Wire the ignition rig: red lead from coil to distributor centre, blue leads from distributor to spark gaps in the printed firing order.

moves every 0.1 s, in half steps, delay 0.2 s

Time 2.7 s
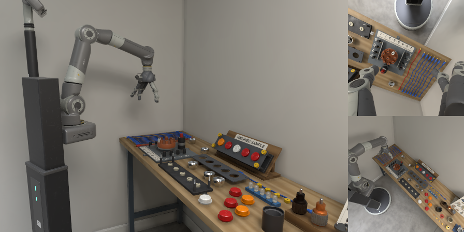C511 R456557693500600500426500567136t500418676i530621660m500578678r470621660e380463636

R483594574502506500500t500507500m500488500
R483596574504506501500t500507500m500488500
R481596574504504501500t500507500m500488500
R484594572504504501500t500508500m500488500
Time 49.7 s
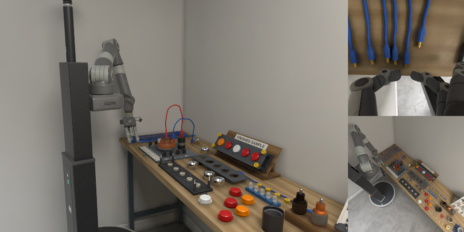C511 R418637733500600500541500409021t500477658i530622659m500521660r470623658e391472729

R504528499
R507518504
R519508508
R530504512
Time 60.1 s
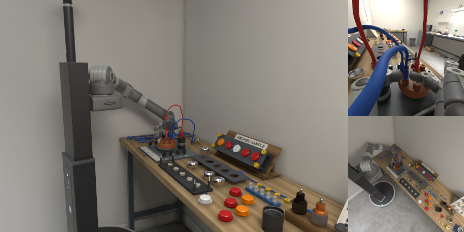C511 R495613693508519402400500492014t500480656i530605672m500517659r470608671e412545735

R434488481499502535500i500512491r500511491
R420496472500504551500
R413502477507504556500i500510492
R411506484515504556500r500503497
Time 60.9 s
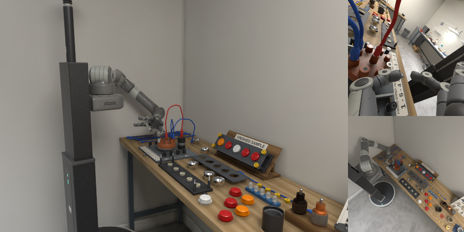C511 R463612689492532406418444488020t500477657i530623659m500520660r470624657e398525740

R414510511543490539500i500503497
R417510516546484538500
R422510521544478533500e480398476
R428508524543474529500e479406471
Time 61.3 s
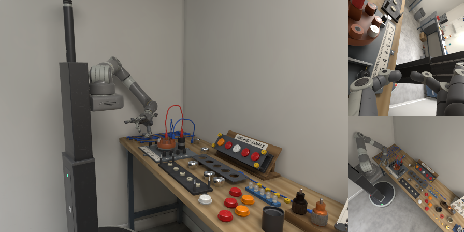C511 R446614690484553417438429466020t500477657i530622659m500520660r470624657e392503739

R433508529542468527500
R438508535540464522500
R442510537539460520500
R445510540535456517500
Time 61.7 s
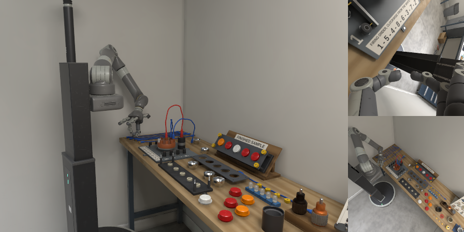C511 R429617696485575435466434433020t500477657i530622659m500520660r470624657e386483733

R450508545534456515500
R451510553536456511500
R448512565540456506500
R446514575540460502500
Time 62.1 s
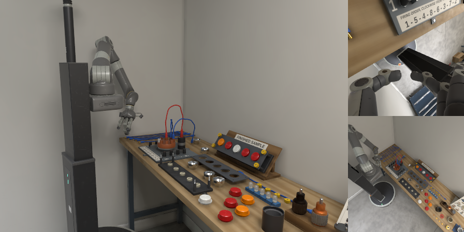C511 R417619706492588454500454411020t500477657i530622659m500520660r470624657e381469726

R448516588541466498500
R456520599537474497500
R475526605527478499500
R495532607516482501500
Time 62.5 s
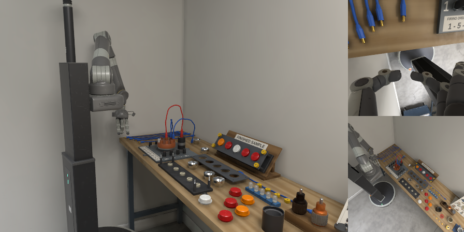C511 R404624726501599485532485406020t500477657i530622659m500520660r470624657e380461720

R512534594508488502500
R522536574502492500500
R520538545
R512536521
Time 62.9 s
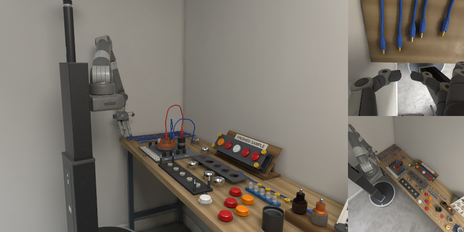C511 R403630746502600495543494410020t500477657i530622659m500520660r470624657e381467725

R507522505
hold
hold
hold
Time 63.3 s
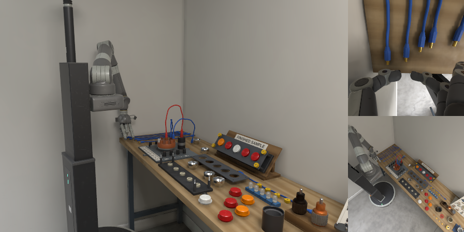C511 R406637752502600495544494410020t500477657i530622659m500520660r470624657e382475729

hold
R500516498
R500530498500502502500
R504528499
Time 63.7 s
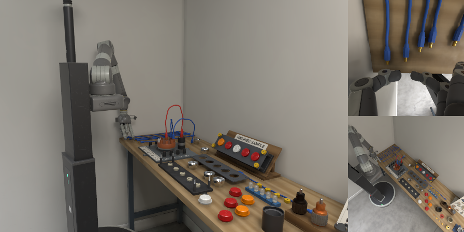C511 R406637752502600495544495410020t500477657i530622659m500520660r470624657e382475729

R509516504
R526508511
R541504518
R543502521t500499501
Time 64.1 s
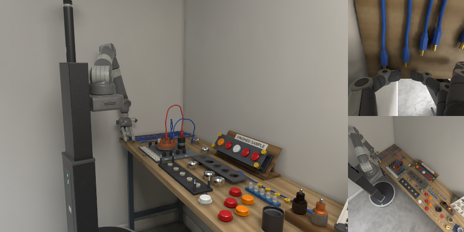C511 R408642753501600495543495410020t500477657i530622659m500520660r470624657e385479732

R535500517
R530500514
R528502512
R519508508
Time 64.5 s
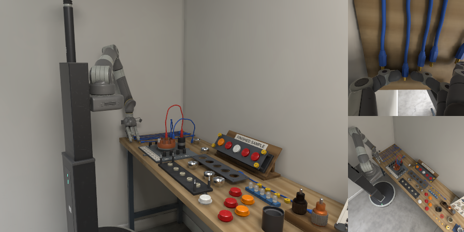C511 R416643757501600495543495410020t500477658i530622659m500520660r470624657e389482733

R507512504t500504500m500496501
R500510500t500505500i500502498
R498510498i500501499m500495500
Rt500503501m500495500
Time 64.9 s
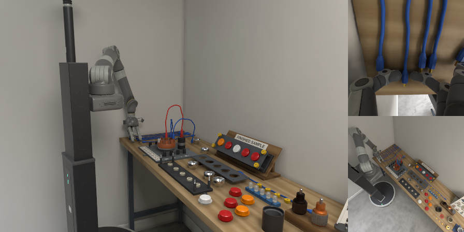C511 R419643758502600495543494410019t500478657i530624658m500520660r470624657e391483734

Rt500499501m500498500
Rt500504498i500498501m500489494r500497503
R501508496500498502500t500512493i500495504m500478486r500494505
Rt500518489i500491507m500472479r500493506
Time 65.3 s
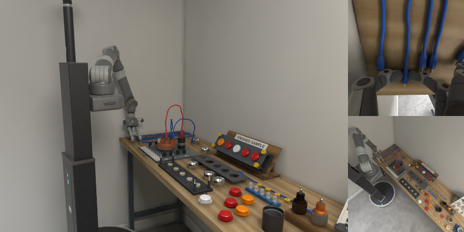C511 R419643758502600495543495410012t500480657i530624657m500516661r470624657e391483734

R498504498t500517490i500489509m500474481r500492506
R498490500t500519490i500488509m500472482r500492506
R498470500t500518490i500489508r500492506
R493448493i500492506r500492505
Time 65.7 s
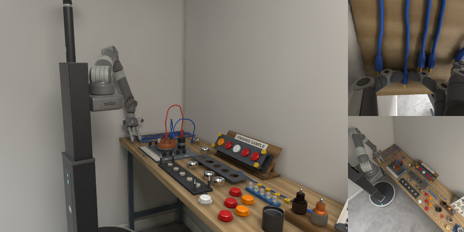C511 R419643758503600493543493410007t500482656i530619662m500513658r470616664e389484734

R484432478t500516491m500473483r500492505
R468424455t500513493i500501500m500478487r500492505
R454424434t500511494m500481489r500492505e482414447
R449430418t500513493m500478487r500492504
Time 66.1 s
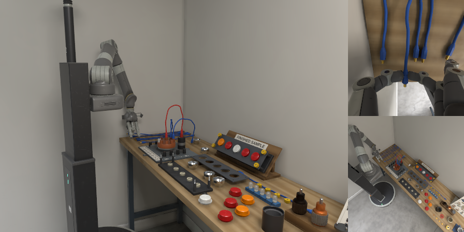C511 R417631755502600495544495410007t500482656i530606672m500513659r470606670e388474729

R453440409t500515491i500499500m500475484r500494503
R477454400t500517489i500498501m500473481r500496502
R505466395496500499500t500518488i500497501m500472480r500496502
R535482395489500494500t500518489i500496502r500497501
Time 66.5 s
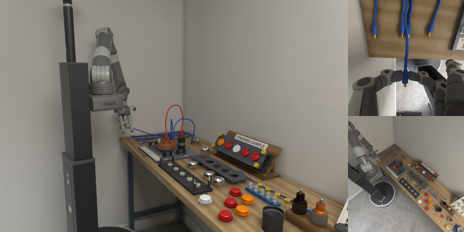C511 R406616736501600496544495410007t500482657i530605672m500513659r470598675e384455717

R554496403482500486500i500496502
R550502424478500479500i500495502m500472481
R542504445474500475500e392548521
R538504454473498474500i500496502
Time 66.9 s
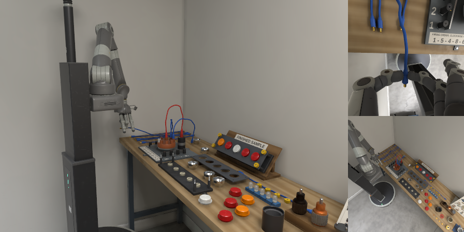C511 R415612713508599487543485411007t500482656i530601674m500513659r470594676e386448710

R537504456467498471500i500497501
R537504456464498464500
R537506458463498462500
R537506458461498462500
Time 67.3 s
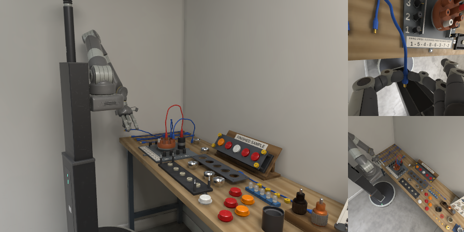C511 R424613702527590466538458418007t500482657i530596676m500513659r470594676e363461715

R540506455461498460500
R543506449463498460500
R544506445463500460500t500515491i500497501m500476485r500498501e450638496
R553506441472506456500t500512493i500492503m500481489r500493503e468636496
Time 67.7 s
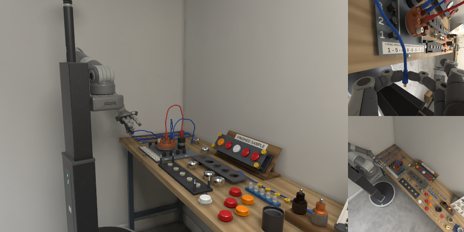C511 R432614691551565444522427435007t500482657i530595676m500513659r470594676e337489715

R565504438485512450500t500509495i500493503m500486493
R567498450504516450500t500508496i500498501m500487494r500498501
R563490472524516452500i500503499m500487493r500502499
R556486497536518454500t500511494i500505498m500483490r500504498
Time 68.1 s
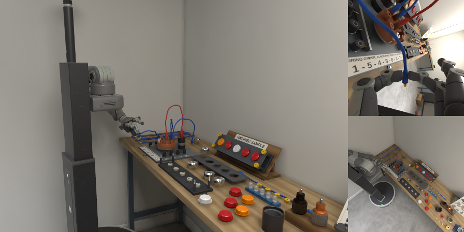C511 R445614678564534431489415448008t500482657i530588679m500513660r470589679e329520714

R551482512539518457500t500513492m500480488r500504498
R550480524539518459500t500515491i500503499m500477486
R549478530539518459500t500517489m500475483r500502499
R552476535539516459500t500518488m500472481
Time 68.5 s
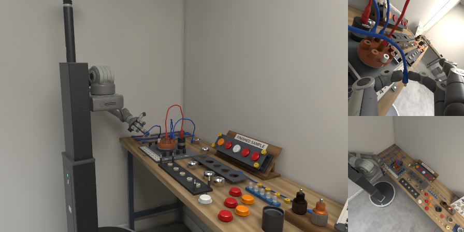C511 R458610678565530430455441433008t500482657i530593677m500513660r470593677e330535714

R557476540539516459500t500518488m500472480
R569476542536516460500e547522530
R580480547534514464500e565514542
R581500533524510474500e573508545
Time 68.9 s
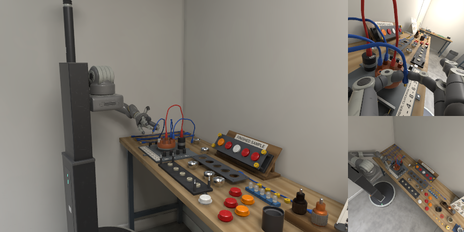C511 R470605686565530430432481429007t500483657i530594676m500513660r470594676e336542716

R571524510e570510538
R551536492e556506527
R528538483e537502518
R511526486e518498510
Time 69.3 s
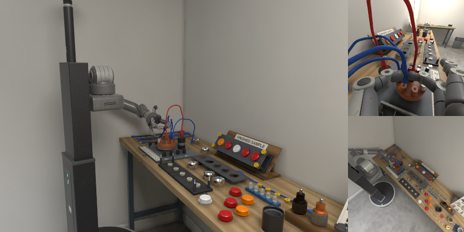C511 R487606692564530429426501433007t500483657i530594676m500513660r470594676e352544726

Re505498503
R500502500m500472481
Rt500515491i500498501m500477486r500498501
Rt500511493i500494502m500482490r500494503
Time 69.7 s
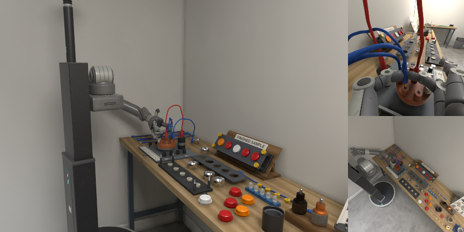C511 R489611690565530430427501432007t500483657i530594676m500513660r470594676e357545729

Rt500508495m500487493r500495502
Ri500499500r500499500
Ri500503499m500487493r500503499
hold
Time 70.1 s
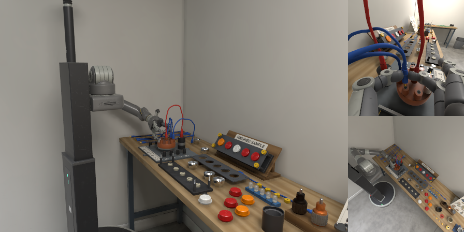C511 R489611690565530430427501432008t500482657i530589678m500513660r470589678e357545729

hold
R496502499i500502499r500502499
R493504503
R495506503
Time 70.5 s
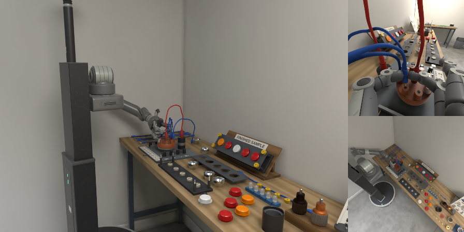C511 R489611690565530430427501432008t500482657i530592677m500513660r470593677e357545729

R498508502e507492505
R502508498
R505506495
R502504498i500501500
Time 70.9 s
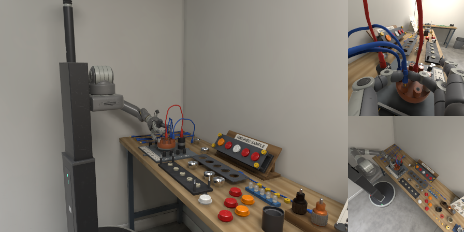C511 R488613690565530430427501432008t500482657i530594676m500513660r470594676e357544729

R495504505
R490506508t500510494m500485492
R488506510t500512493m500482490
R490506508t500513492m500480488
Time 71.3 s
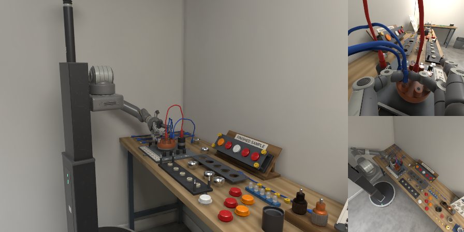C511 R488613690565530430427501432008t500482657i530595676m500513660r470594676e358544729

R493508507t500515490m500477485
R495510505t500517489m500474482e500500500
R495514505t500519487m500472480e507492505
R495514505502500500500
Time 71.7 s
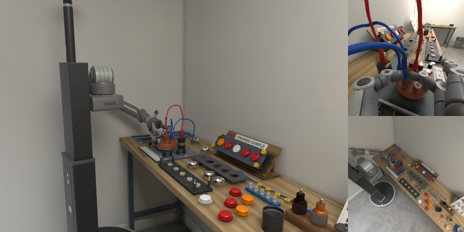C511 R487614691565530430427501432007t500482657i530595676m500513660r470594676e357545728

R497516504t500521487m500470480
R498520502
R498524502t500520488m500469477e509500504
R498520502e509496506
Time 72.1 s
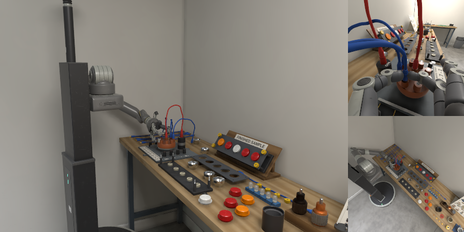C511 R487616692565529430426502432007t500483657i530595676m500513661r470594676e358544729

hold
hold
hold
R498508500t500513493m500478486
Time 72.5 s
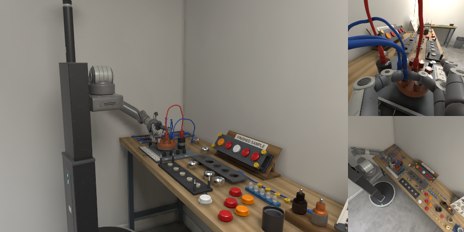C511 R487616692565529430427502432006t500483657i530595676m500513661r470594676e359543730

R500500500t500503498m500494497e493506495
R500496500t500499500m500501500e493506495
R498496502t500497500m500502500
R495492507t500496500m500504500
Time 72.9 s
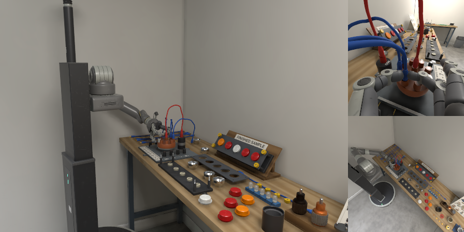C511 R487616692565530430427501432007t500482658i530595676m500513661r470594676e358544729

R489488512t500495500i500504498m500507500r500504498e485500493
R480484518t500498500i500516491m500505499r500516492e474504487
R477482522498498502500t500499500i500517491m500504499r500520489e469504484
R482486519494488509500t500499500i500516490m500502499r500519488e465496483
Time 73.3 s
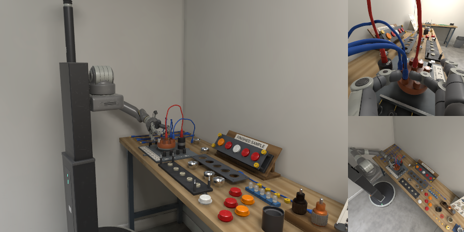C511 R485614694565530430427501432017t500478658i530597675m500518661r470596675e356543728

R490492510490476518500i500515489r500514490
R487494512485466526500i500512490r500511491e451478478
R482494521482460531500i500509493e448470475
R475492534481456533500r500503497
